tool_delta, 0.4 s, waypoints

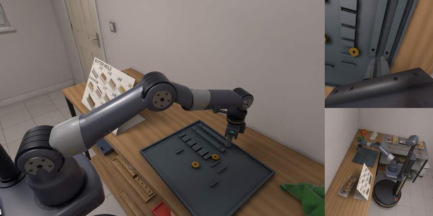R 289 589 586, 0 100 0, 41 0 91, 14. Base. Camera 649, 0 57 82, 100 0 0

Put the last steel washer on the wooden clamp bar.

R627549460500500495498 B500500500
